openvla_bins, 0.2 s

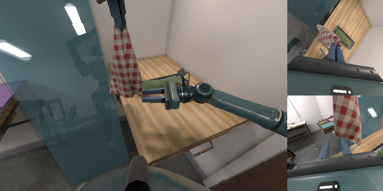R 7 1 437, -99 5 13, 7 -67 74, 34. L -63 -199 302, 1 37 93, 66 -70 27, 4. Base. Head -2 42. Camera 1251, 0 -74 -67

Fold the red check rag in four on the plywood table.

119 128 129 128 127 128 78 128 128 128 128 128 128 14 128 128 128 128 128
